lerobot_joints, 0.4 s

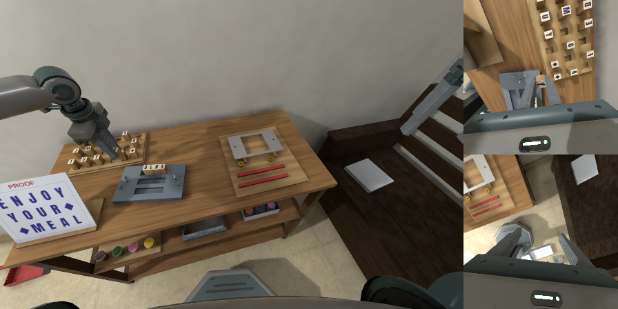R joints 122 82 -88 121 -68 116 -119, 388 -472 326, 0 0 -100, -30 -96 0, 102. L joints 99 63 -101 110 88 -83 -38, 569 385 119, 8 2 -100, 99 8 8, 23. Torso joints 663. Base. Camera 131 -5 584, 65 -4 -76, -6 -100 0
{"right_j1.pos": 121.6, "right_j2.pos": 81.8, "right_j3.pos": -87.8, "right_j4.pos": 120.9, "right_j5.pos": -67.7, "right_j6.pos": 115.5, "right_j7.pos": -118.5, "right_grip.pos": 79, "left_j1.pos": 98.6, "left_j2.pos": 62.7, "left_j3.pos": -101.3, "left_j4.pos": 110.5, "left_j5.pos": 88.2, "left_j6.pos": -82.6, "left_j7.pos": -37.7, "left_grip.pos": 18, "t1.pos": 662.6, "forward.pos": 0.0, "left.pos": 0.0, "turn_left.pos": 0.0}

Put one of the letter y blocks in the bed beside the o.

{"right_j1.pos": 121.2, "right_j2.pos": 82.0, "right_j3.pos": -88.0, "right_j4.pos": 121.3, "right_j5.pos": -68.1, "right_j6.pos": 115.0, "right_j7.pos": -118.6, "right_grip.pos": 79, "left_j1.pos": 95.2, "left_j2.pos": 60.7, "left_j3.pos": -103.0, "left_j4.pos": 120.7, "left_j5.pos": 81.5, "left_j6.pos": -78.2, "left_j7.pos": -28.9, "left_grip.pos": 12, "t1.pos": 667.1, "forward.pos": 0.0, "left.pos": 0.0, "turn_left.pos": 0.0}
